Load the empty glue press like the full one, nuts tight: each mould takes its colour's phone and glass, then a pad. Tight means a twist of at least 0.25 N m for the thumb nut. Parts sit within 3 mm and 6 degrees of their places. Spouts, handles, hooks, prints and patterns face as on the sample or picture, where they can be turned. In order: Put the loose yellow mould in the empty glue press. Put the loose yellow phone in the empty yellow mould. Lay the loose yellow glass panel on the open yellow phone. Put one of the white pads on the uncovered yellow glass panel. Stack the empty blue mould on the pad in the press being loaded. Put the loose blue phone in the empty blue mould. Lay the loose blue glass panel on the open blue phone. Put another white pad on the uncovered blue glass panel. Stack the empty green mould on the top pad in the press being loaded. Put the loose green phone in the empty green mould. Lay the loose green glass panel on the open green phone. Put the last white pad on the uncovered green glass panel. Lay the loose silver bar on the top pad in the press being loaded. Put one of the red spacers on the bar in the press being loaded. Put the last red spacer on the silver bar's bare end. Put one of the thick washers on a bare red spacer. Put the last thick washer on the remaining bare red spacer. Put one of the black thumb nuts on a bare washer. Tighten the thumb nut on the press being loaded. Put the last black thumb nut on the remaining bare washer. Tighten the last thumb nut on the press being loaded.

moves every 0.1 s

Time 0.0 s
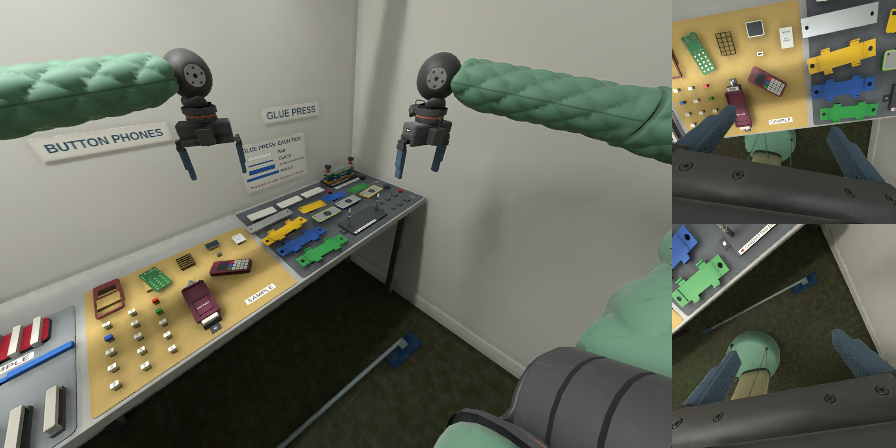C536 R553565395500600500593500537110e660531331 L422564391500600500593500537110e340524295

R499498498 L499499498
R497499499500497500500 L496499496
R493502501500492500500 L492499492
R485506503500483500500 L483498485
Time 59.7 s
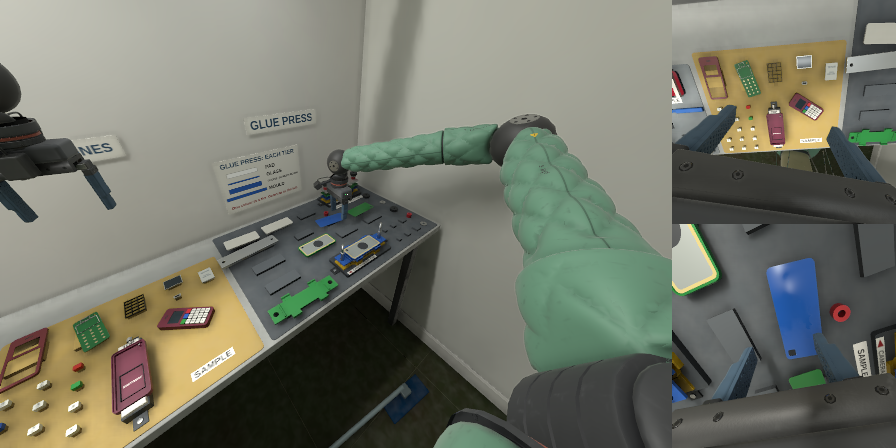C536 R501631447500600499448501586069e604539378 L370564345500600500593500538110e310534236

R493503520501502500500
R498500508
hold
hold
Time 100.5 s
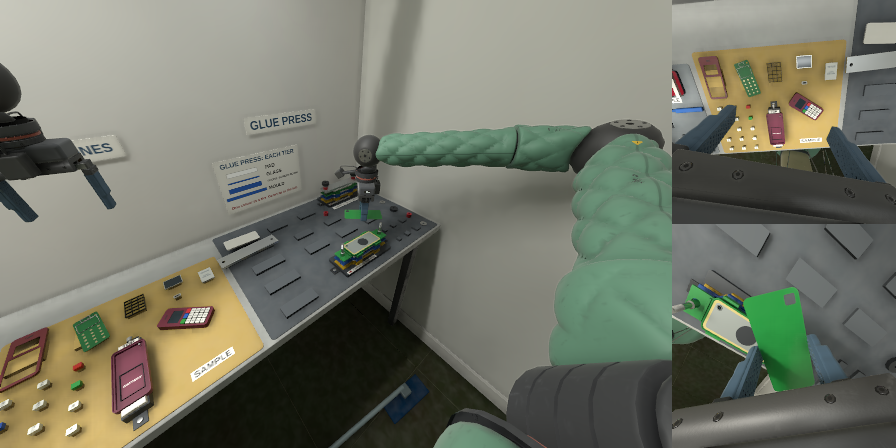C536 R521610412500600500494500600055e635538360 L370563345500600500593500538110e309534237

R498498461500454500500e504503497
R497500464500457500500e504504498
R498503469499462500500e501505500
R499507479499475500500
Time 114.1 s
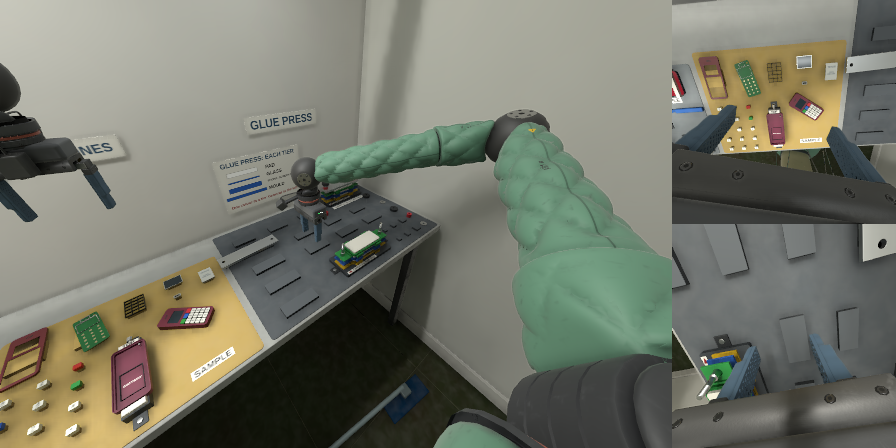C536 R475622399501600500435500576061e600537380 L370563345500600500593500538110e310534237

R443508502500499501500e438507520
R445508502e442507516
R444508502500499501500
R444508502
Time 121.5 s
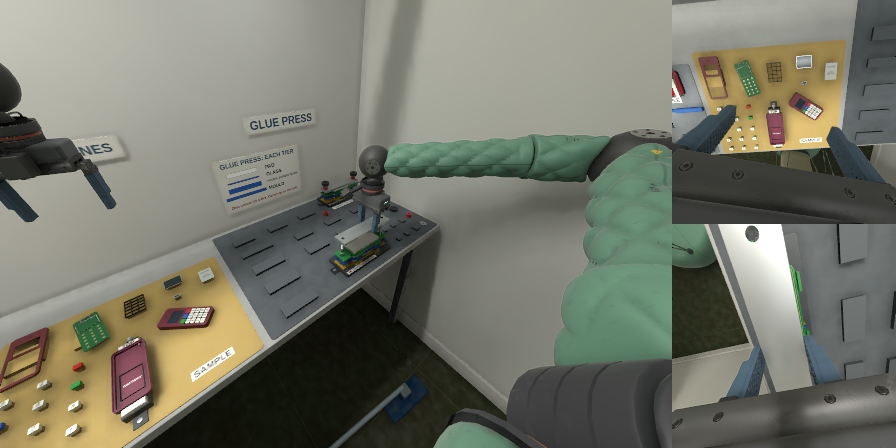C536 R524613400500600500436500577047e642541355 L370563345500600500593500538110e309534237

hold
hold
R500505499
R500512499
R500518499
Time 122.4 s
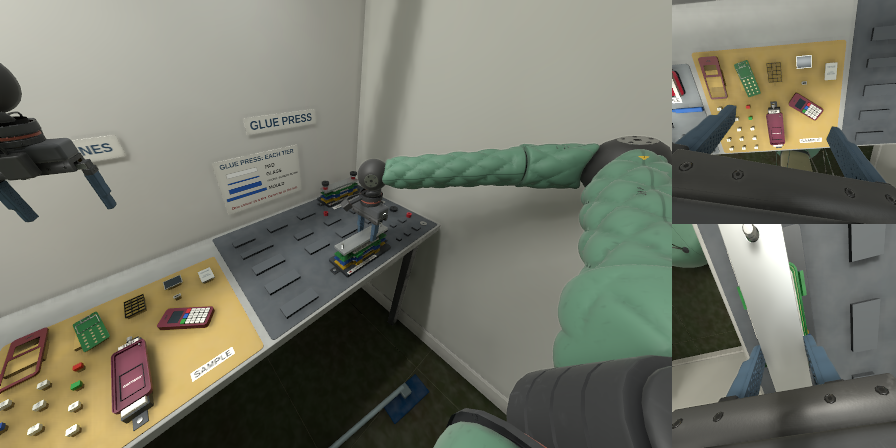C536 R524623400500600500436500577047e641545356 L370563345500600500593500537110e309534237

R500503499
R500501499
R500500499
hold
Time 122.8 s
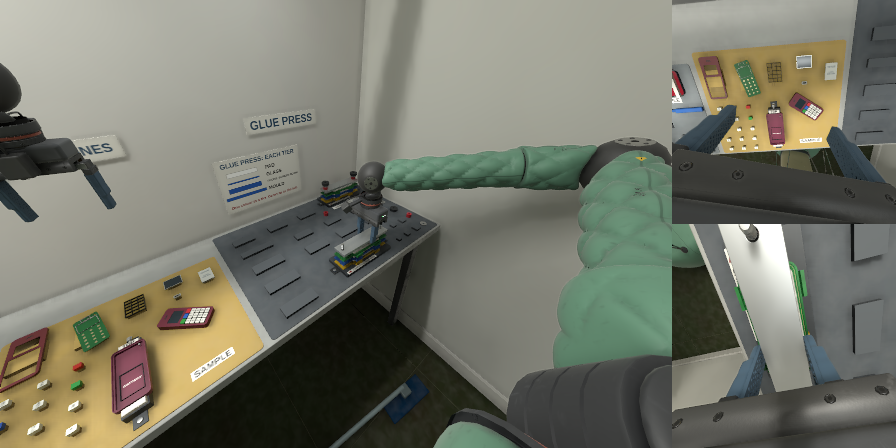C536 R524624400500600500436500577047e641545356 L370563345500600500593500538110e309534237

hold
hold
R500499499500500500512
hold
hold
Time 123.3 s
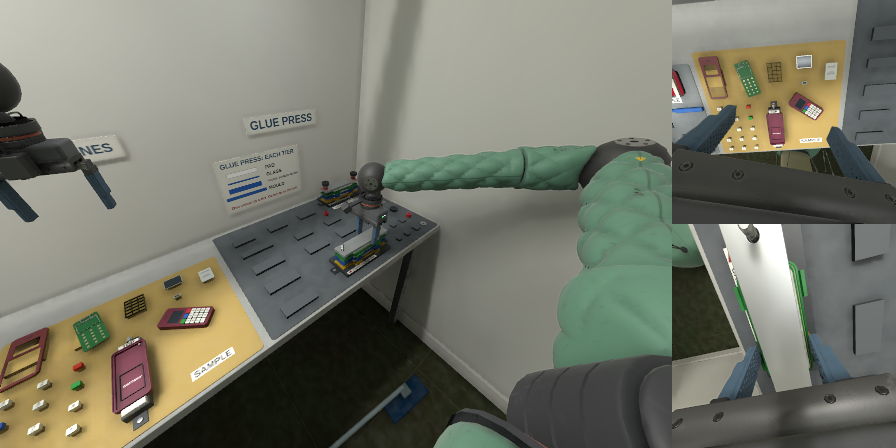C536 R524625400500600500436500577059e641546357 L370563345500600500593500538110e309534237

hold
R500494499
R500486499
R499474500500501500500e494490503
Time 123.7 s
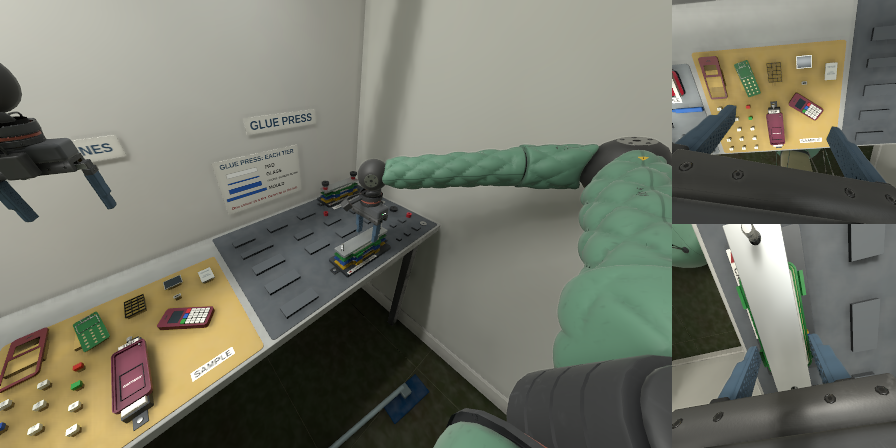C536 R524621400500600500436500577059e641545356 L370564345500600500593500538110e309534237

R497462503500504500500e492486504
R490466515500512500477e484486511
R480486530500524500500e471491522
R473504542500532500500e459494530
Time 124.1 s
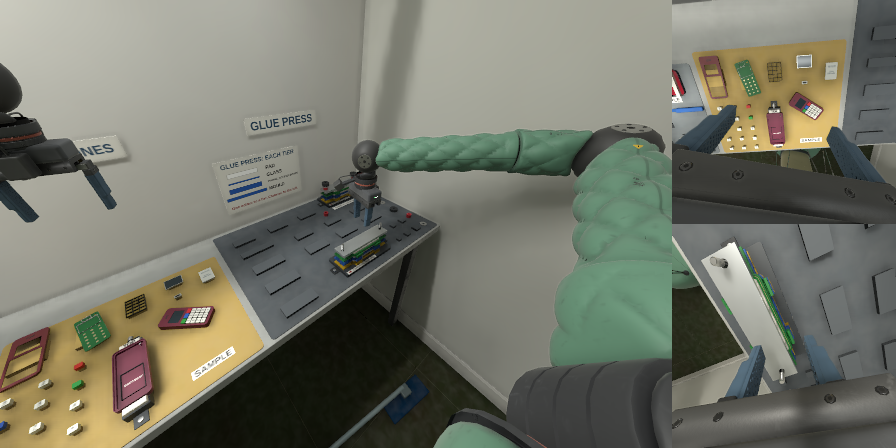C536 R518612409500600500457500590038e636540360 L370563345500600500593500538110e309534238

R471511546500535500500e456497531
R472512545500535500500e456498529
R472512545501536500500e453501529
R472513544501535500500e453503527
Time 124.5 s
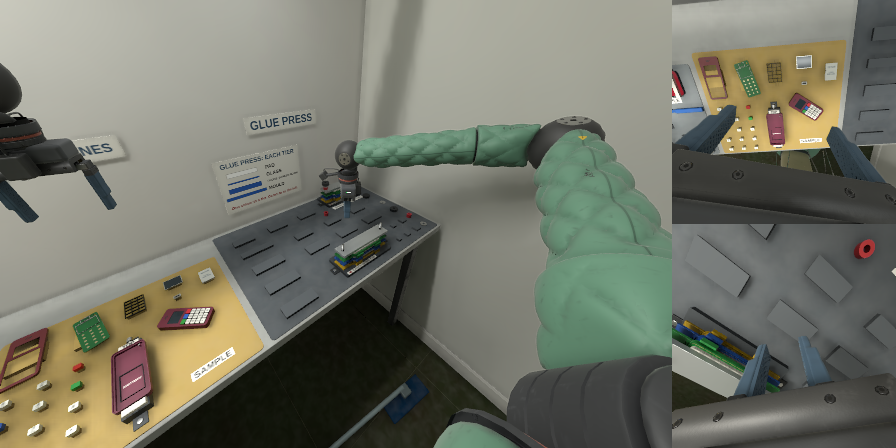C536 R507618428500600499506501600036e620539370 L370564345500600500593500538110e309534237

R472514544501534500500e451505526
R473515543501534500500e451507524
R472516545501535500500e448509523
R473516543501533500500e448511521
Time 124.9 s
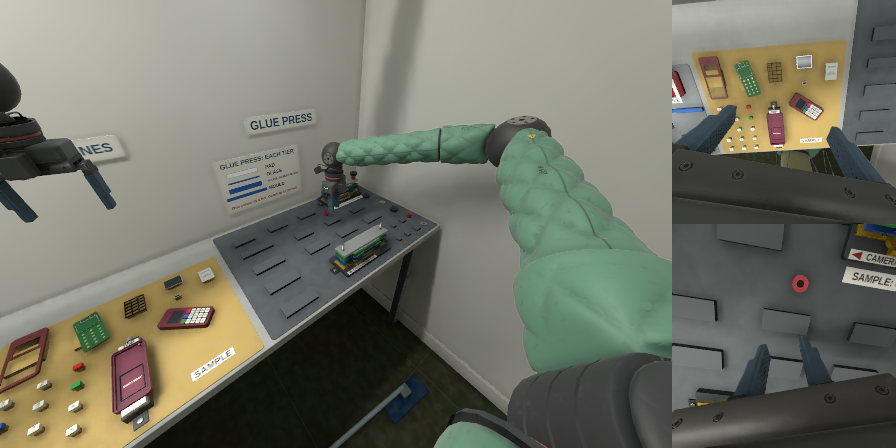C536 R495625447500600499553501585036e602540379 L370564345500600500593500538110e310534237

R475514539501530500500e451512518
R481512532501525500500e457513515
R488509520501517501500e470511510
R495505510501509501500
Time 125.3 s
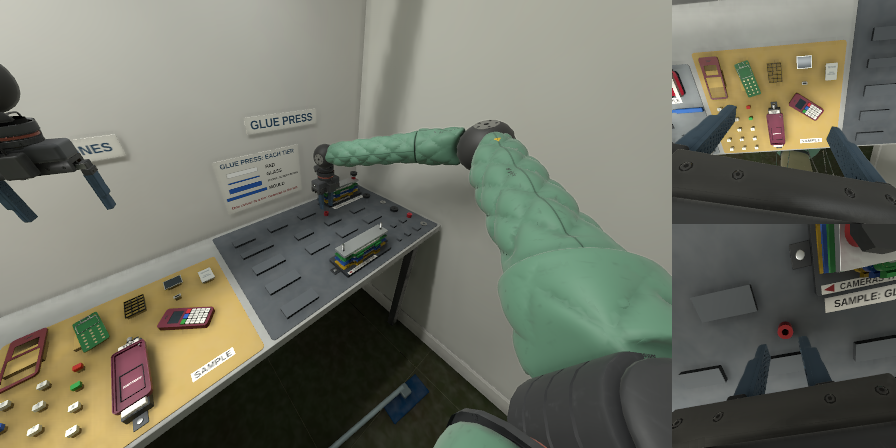C536 R488630458500600500576500565036e588543384 L370564345500600500593500538110e310534236

hold
R501500500
hold
hold
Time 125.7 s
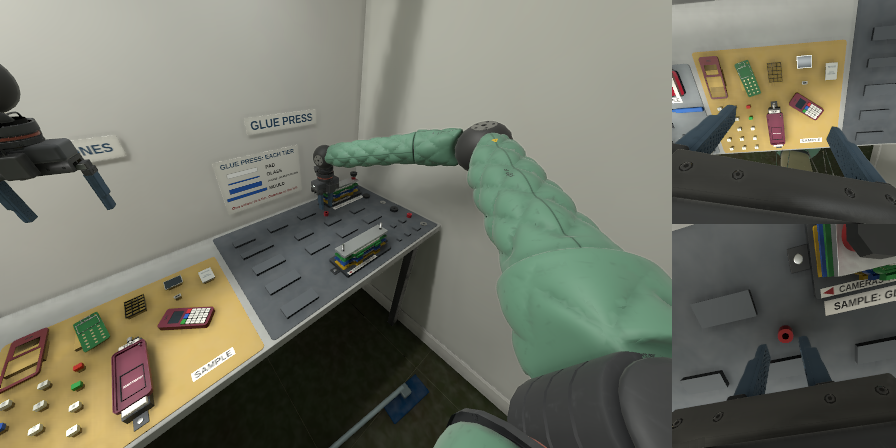C536 R488631459500600500577500564036e587544385 L370564345500600500593500538110e310534236

hold
hold
R502498500
R503498500
hold
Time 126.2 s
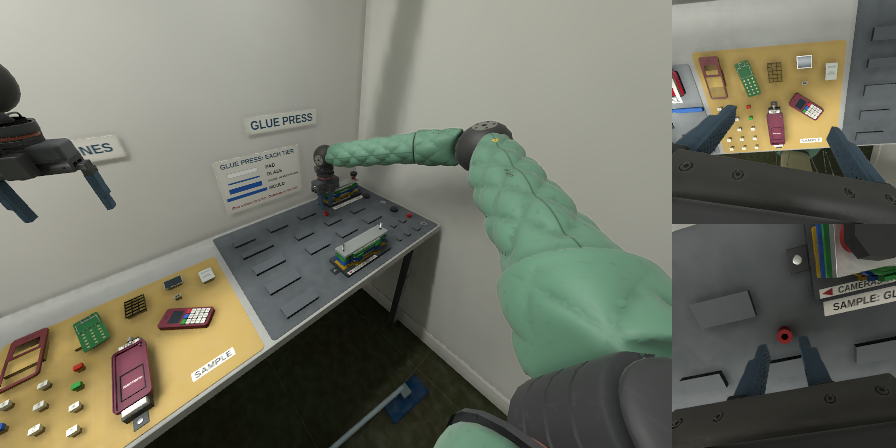C536 R488631459500600500577500564036e587544385 L370564345500600500593500538110e310534236

hold
hold
R500500499500498500500
R500501499500496500500
R501502500500494500500
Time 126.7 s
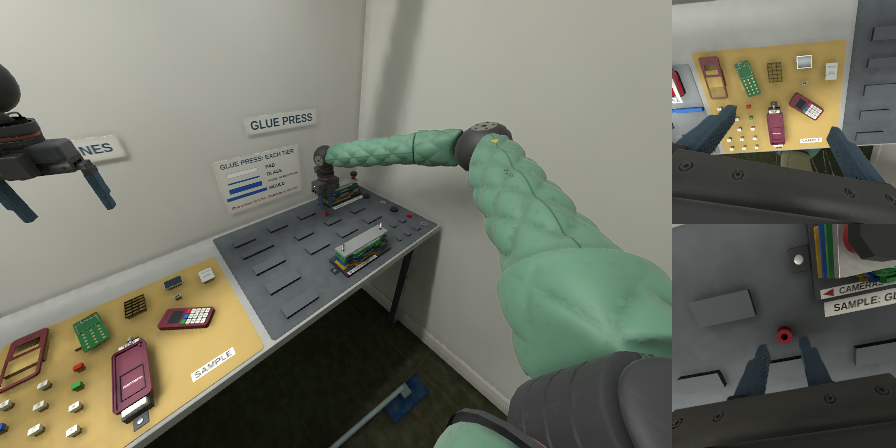C536 R488631459500600500575500566036e587544385 L370564345500600500593500538110e310534236

R501503500500491500500
R501506500500490500500
R500509500500491500500
R500511500
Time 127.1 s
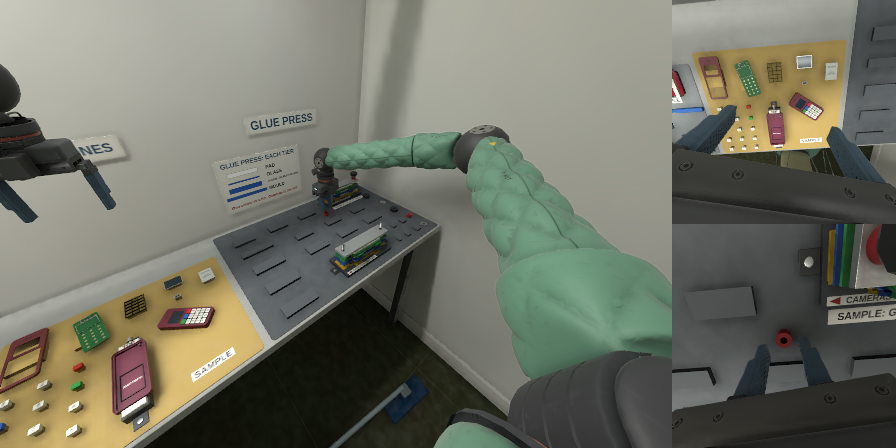C536 R488634460500600500566500575036e587546385 L370564345500600500593500538110e310534236

R501513500500498500500
R501511499
R501508499
R500504499e489505503
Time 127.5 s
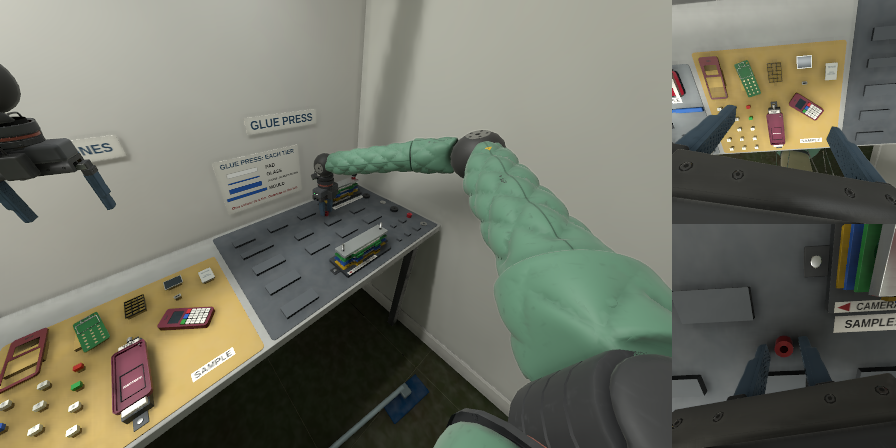C536 R488639460500600500565500576036e586549385 L370564345500600500593500537110e310534236

R501503499
R501501499
R501501499
hold
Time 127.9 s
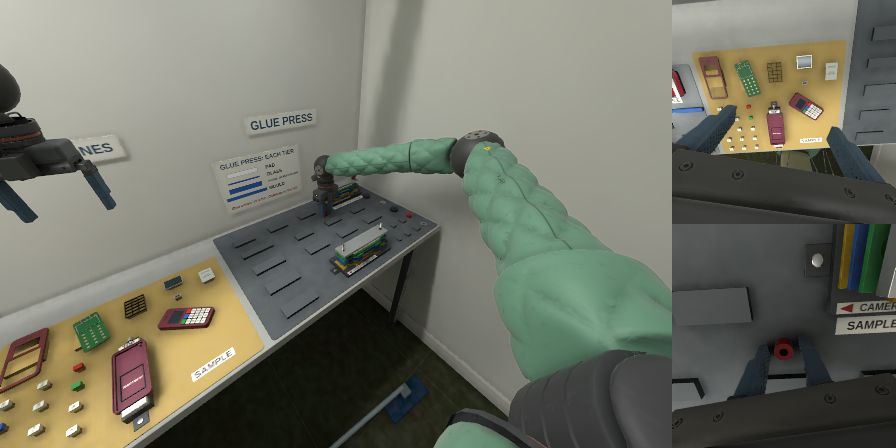C536 R488640460500600500565500576036e586549386 L370564345500600500593500538110e310534236

R501499499500500500477
hold
hold
hold
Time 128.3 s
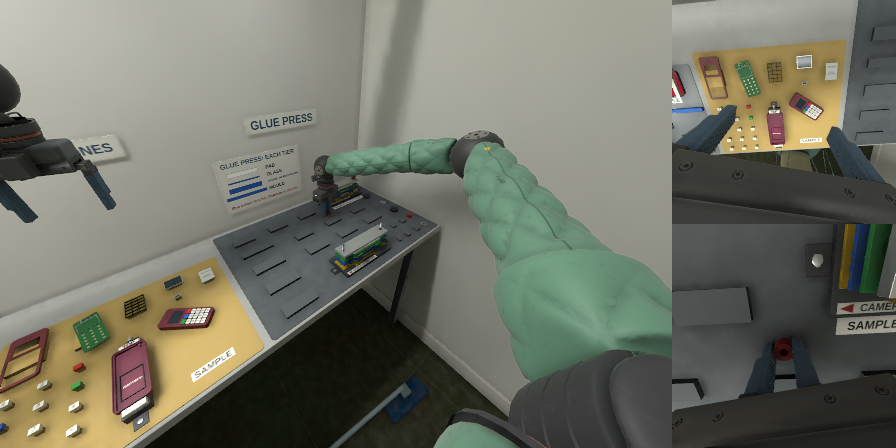C536 R488641460500600500565500576020e586549386 L370564345500600500593500538110e310534236

hold
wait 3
R500490499
R500480499
R501466499e495489500
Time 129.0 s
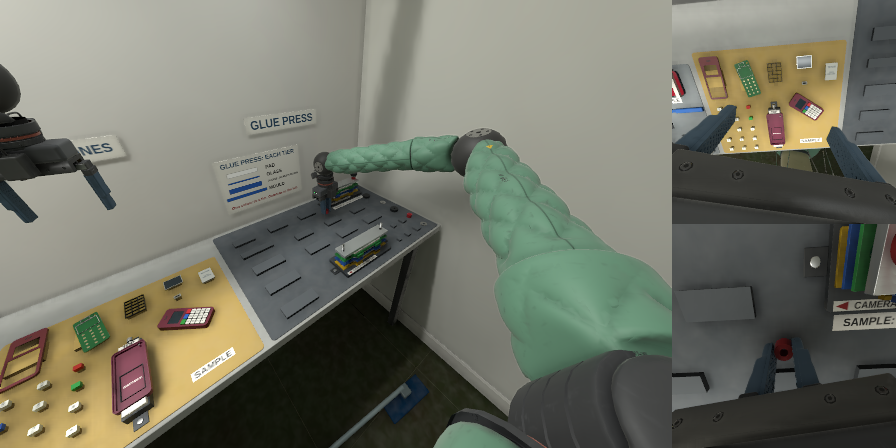C536 R488636459500600500565500576020e586548385 L370564345500600500593500537110e310534236

R502457495500501500500e499484498
R505457480500506500500e509482495
R509466463500511500500e520484492
R512477453500514500500e524489491
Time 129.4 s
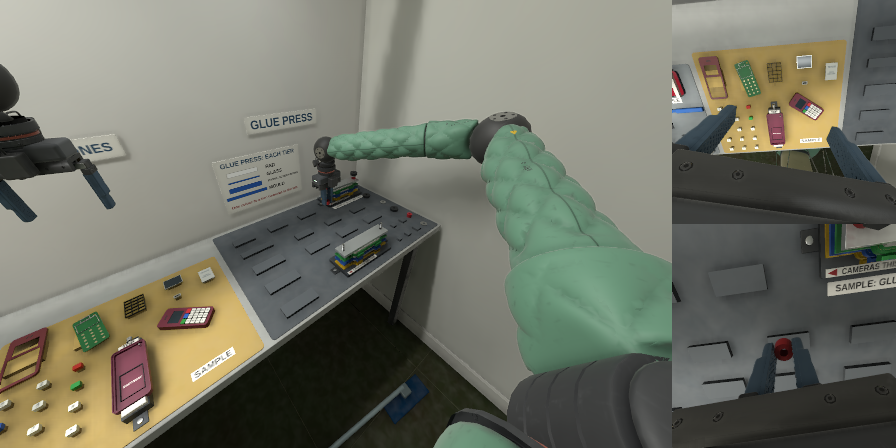C536 R490620450500600501572500569020e593539382 L370564345500600500593500538110e310534236

R512484448500516500500e525491490
R512488445499517500500e524494490
R512488446499517500500e522494490
R512488445499517500500e522493489
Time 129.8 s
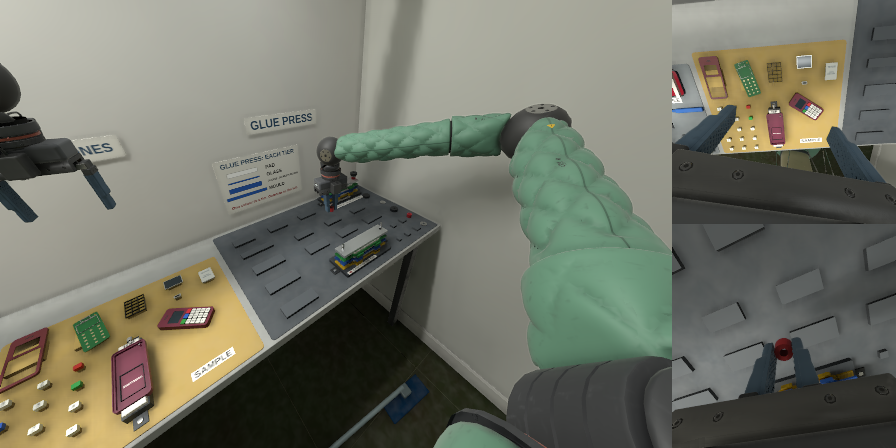C536 R494615428500600501587500550020e606534376 L370564345500600500593500537110e310534236

R512487446499516500500e521494489
R512487445499517500500e520495489
R512488446499517500500e517496490
R512488446499516500500e516496490
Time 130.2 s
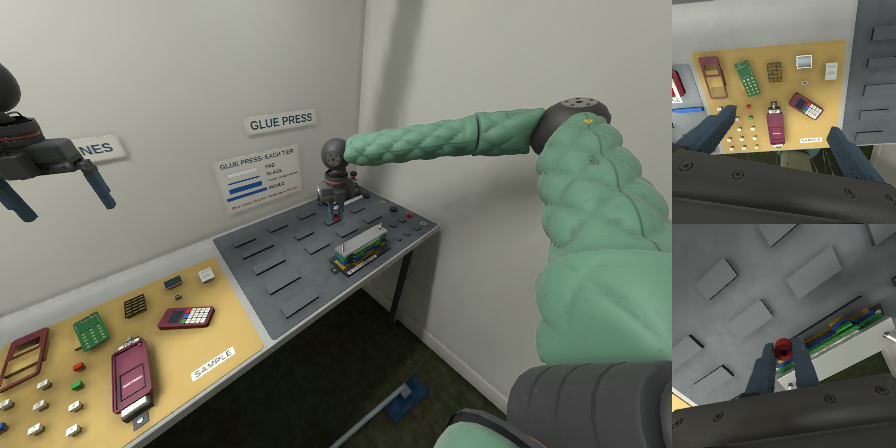C536 R499610406500600501596500528020e617530370 L370564345500600500593500537110e309534237

R512489447499516500500e516497490
R511490450499515500500e514498491
R510492455499514500500e510499493
R507494466500511500500e505499496
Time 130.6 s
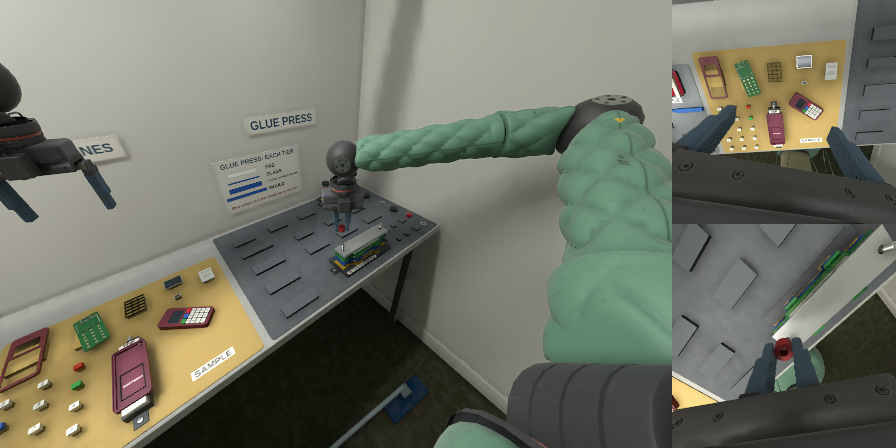C536 R503607386500600500600500507020e625529365 L370564345500600500593500537110e309534237

R505496479500506500500e501501499
R502498490499503500500e499500501
R501499496
hold
